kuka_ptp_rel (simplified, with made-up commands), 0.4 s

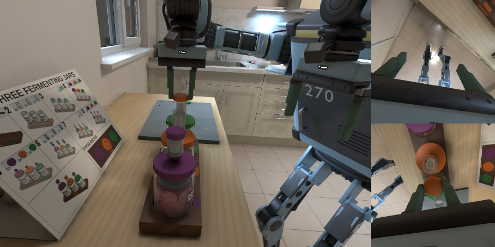R joints 118 25 -79 85 93 -103 -6, 538 -120 247, 0 0 -100, 92 -40 0, 39. L joints 132 34 -90 129 -71 89 -86, 336 107 244, 0 0 -100, 0 -100 0, 110. Torso joints 438. Base. Camera 725 355 396, -36 -84 -41, -93 37 5

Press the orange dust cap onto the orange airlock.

R: PTP_REL {A1 -0.21, A2 -6.09, A3 -0.38, A4 -6.96, A5 -1.42, A6 0.62, A7 -1.05}
R: GRIP(0.0)
